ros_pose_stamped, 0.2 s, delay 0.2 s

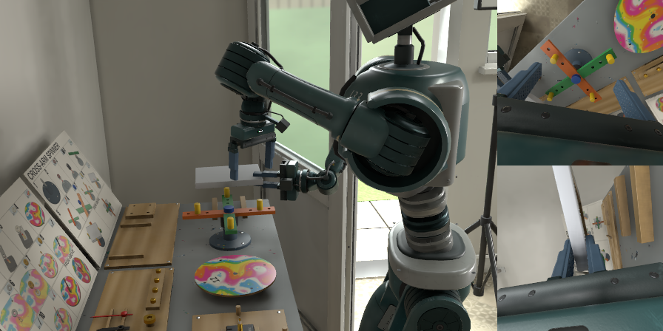R 411 -380 937, 100 -7 0, 0 0 -100, 19. L 378 -140 1049, 7 -5 -100, 58 82 0, 110. Base. Camera 103 1193 1507, 20 -93 -31, -98 -20 -3
right_pose: {position: {x: 0.4115, y: -0.3798, z: 0.9366}, orientation: {x: -0.483, y: 0.519, z: -0.514, w: 0.483}}
right_gripper: {position: 0.0185}
left_pose: {position: {x: 0.3781, y: -0.1398, z: 1.0494}, orientation: {x: 0.302, y: 0.952, z: -0.014, w: 0.042}}
left_gripper: {position: 0.1100}
base: {forward: 0.0000, left: 0.0000, turn_left: 0.000}

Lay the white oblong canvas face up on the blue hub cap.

right_pose: {position: {x: 0.4060, y: -0.3724, z: 0.9727}, orientation: {x: -0.539, y: 0.451, z: -0.453, w: 0.549}}
right_gripper: {position: 0.0004}
left_pose: {position: {x: 0.3779, y: -0.1399, z: 1.0495}, orientation: {x: 0.302, y: 0.952, z: -0.014, w: 0.042}}
